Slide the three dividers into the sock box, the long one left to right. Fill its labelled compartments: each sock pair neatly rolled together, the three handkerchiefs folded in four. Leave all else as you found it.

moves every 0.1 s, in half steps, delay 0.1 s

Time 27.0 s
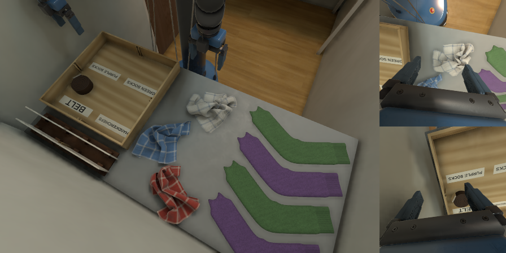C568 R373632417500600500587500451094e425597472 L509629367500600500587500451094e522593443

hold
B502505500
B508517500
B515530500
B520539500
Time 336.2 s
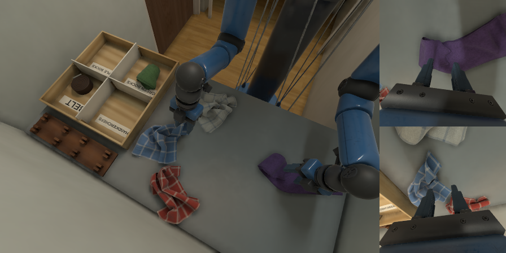C568 R488652314487597480582499443038e531629389 L577664278485597517564523426042e624626336

L464504542480504484500
L470508536480504484500
L477508528480504484500
L485508519481506482500
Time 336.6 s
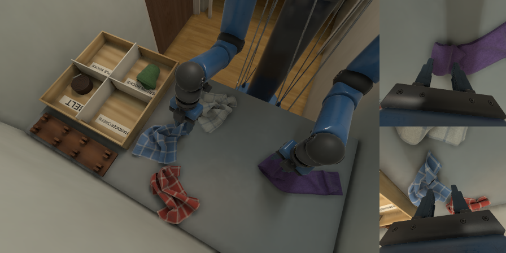C568 R488652314487597480582499443038e531629389 L570665286499600502563502422042e623627342

L491510511482506483500
L494512506487502490500
L497516505495500497500
L498522503498500499500
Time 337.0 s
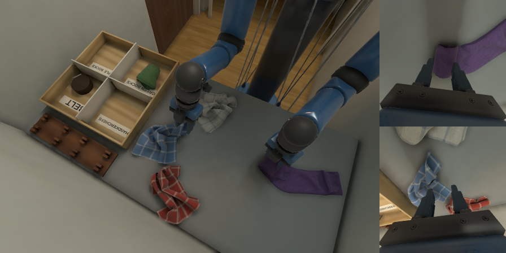C568 R488652314487597480582499443038e531629389 L568667289509599490560487421042e622628345

L499526502498500499500
L500530500497500498500
L500530500
L500518500
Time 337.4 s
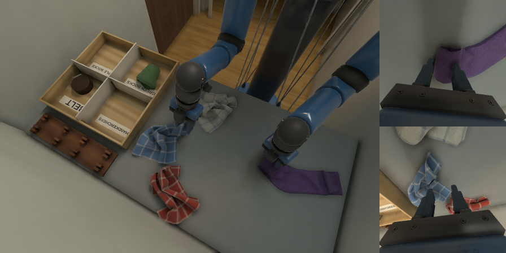C568 R488652314487597480582499443038e531629389 L567674289510599488560485421042e623628345

hold
hold
hold
L500502500
L500502500500500500495
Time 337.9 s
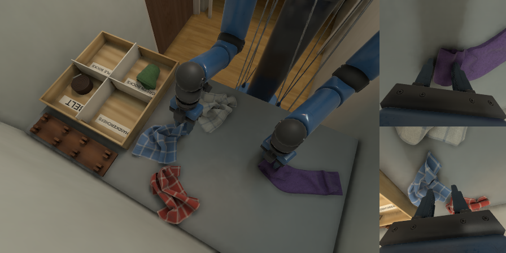C568 R488652314487597480582499443038e531629389 L567675289510599488560485421042e623628345

L503502499
L505502496500500500487
L506500494
L506500494501500498490
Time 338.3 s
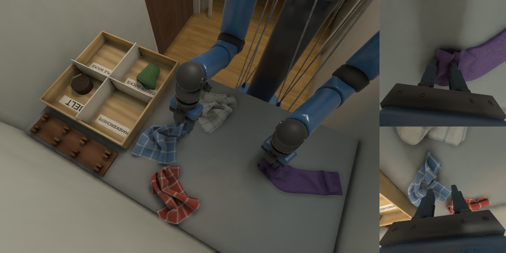C568 R488652314487597480582499443038e531629389 L568675288510599488560484421029e624628346

L507500492501500498490
L505502491500500500493
L504502493
L506500494500500500493
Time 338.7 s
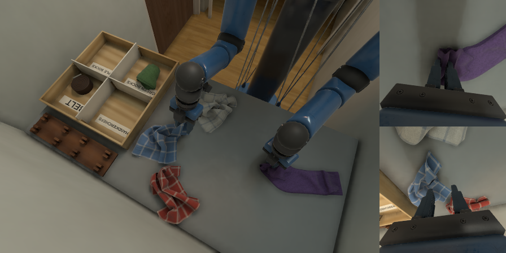C568 R488652314487597480582499443038e531629389 L569675286510599488560484421014e623628345

L507500492500500500493
L507502492
hold
L502502497
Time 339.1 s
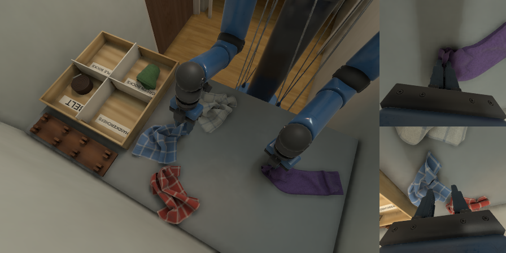C568 R488652314487597480582499443038e531629389 L570675285510599488560484421008e624628345

L501504498
hold
hold
L494492503502498501500
L487484506504494505500
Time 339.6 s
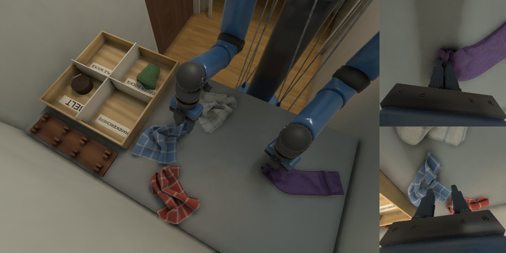C568 R488652314487597480582499443038e531629389 L570675285510599489560485422007e623628344

L482482508505494507500
L482482508506494506500
L481482510506492506500
L480486511508492507500
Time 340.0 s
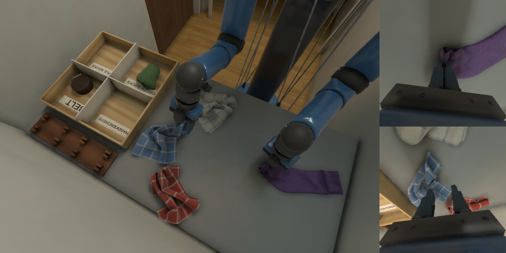C568 R488652314487597480582499443038e531629389 L566671287506600493565491425007e621627343

L480488511509494508500
L478490510509494508500
L475490511508492509500
L474492513508494509500
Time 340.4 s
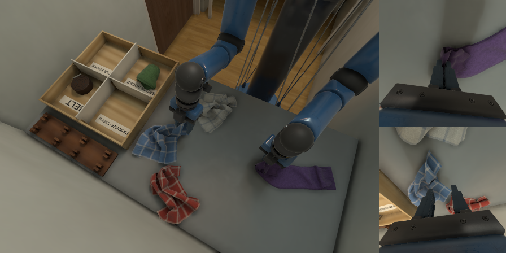C568 R488652314487597480582499443038e531629389 L561669289500600500569500428007e620627341

L476494514508494507500
L477496512508494507500
L485498505506496506500
hold
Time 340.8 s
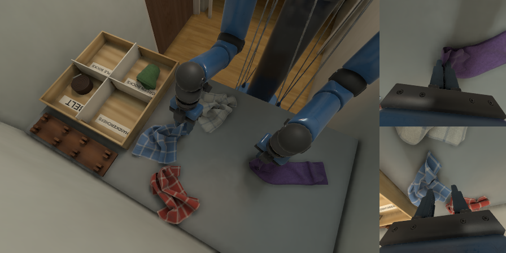C568 R488652314487597480582499443038e531629389 L556668292495600505572507431007e618626340

hold
hold
L494506506491500492500
L487514511482498483500
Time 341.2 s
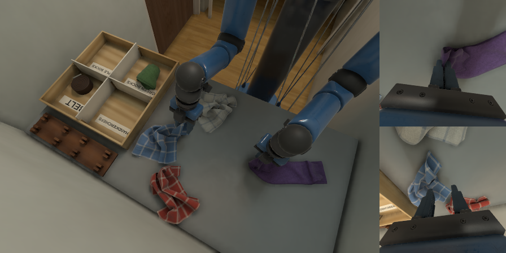C568 R488652314487597480582499443038e531629389 L556668292497600503572504431007e618626341

L486516513480498479500
L488514509482498480500
L491512508482498480500
L492508507482500480500
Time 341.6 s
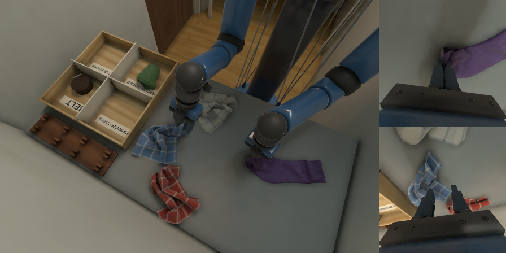C568 R488652314487597480582499443038e531629389 L553672294513598488572482433007e613626342

L495504504482500480500
L496502502481498482504
L496502502486500488500
L498502503494500494515
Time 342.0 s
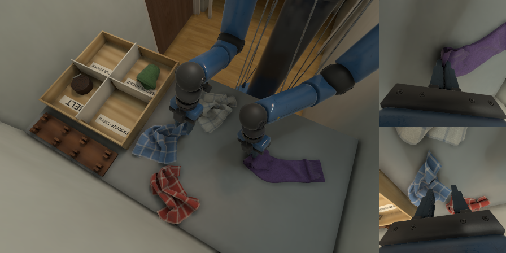C568 R488652314487597480582499443038e531629389 L552673295526594476569465437011e609625343

L498502503498500496500
L498500503498500496506
L491498508500500500500
L485496514502500504506
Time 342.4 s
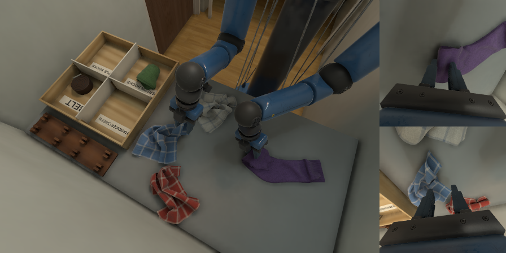C568 R488652314487597480582499443038e531629389 L551673296527593474568463437028e608624343

L484494516
L486490513505500503507
L491488508508500507500
L495486504508500509507
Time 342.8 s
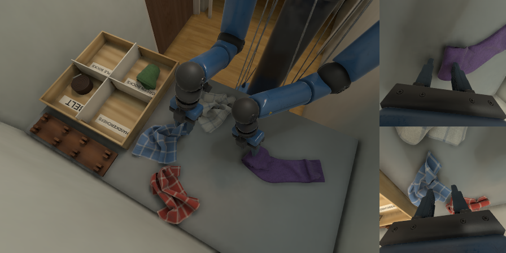C568 R488652314487597480582499443038e531629389 L548671299524595478570467436041e607624343

L500486500509500512500
L504482498511500513507
L507480495510500510500
L508480493511500509500
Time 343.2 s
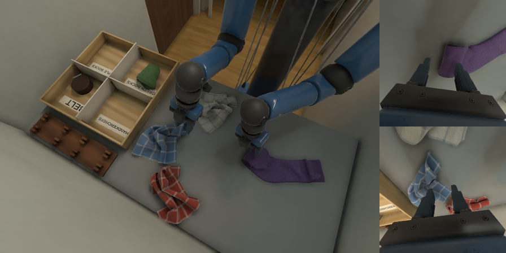C568 R488652314487597480582499443038e531629389 L549667298515598485572478434055e610625342

L505488496506500506500
hold
L500498500
hold
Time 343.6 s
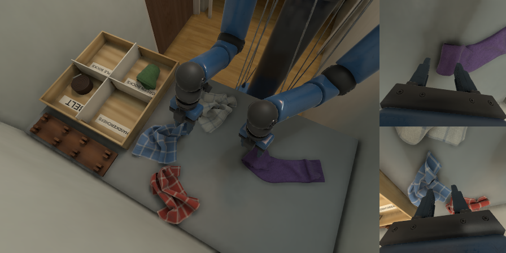C568 R488652314487597480582499443038e531629389 L549665298513598488573482434055e611625342

L503500499502500501506
L514506487508500507500
L527514477513502514511
L527516477516502516500
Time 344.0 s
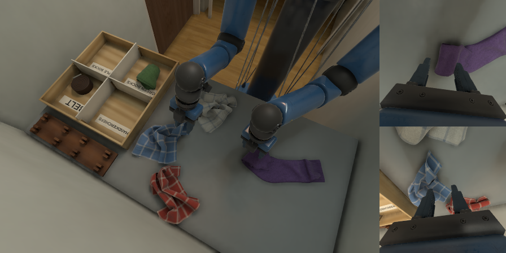C568 R488652314487597480582499443038e531629389 L552667295507599493573489432059e614625341

L518516485516502516500
L507516492510502510500
L503518499
L500520500
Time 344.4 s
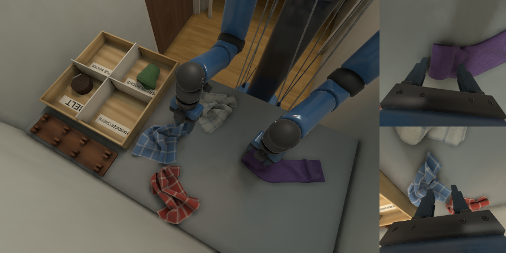C568 R488652314487597480582499443038e531629389 L555671293500600501572501431066e617626341

L500520500
L500518500
L502518501
L500512500
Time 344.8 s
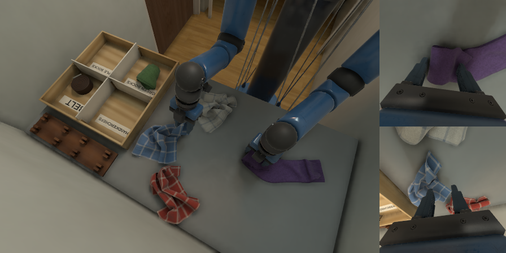C568 R488652314487597480582499443038e531629389 L555675293500600501572500431066e617626341

hold
hold
hold
L498500503500500500492
L497500505500500500483
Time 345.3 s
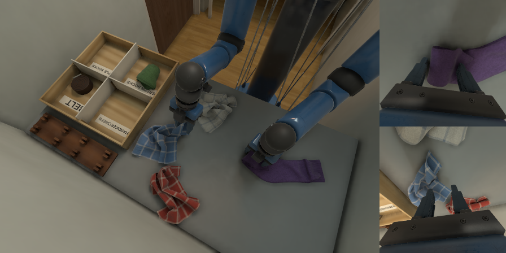C568 R488652314487597480582499443038e531629389 L554675293500600500573500431066e617626341

L494500506
L494500506500500500474
L494500506
L494500506500500500466
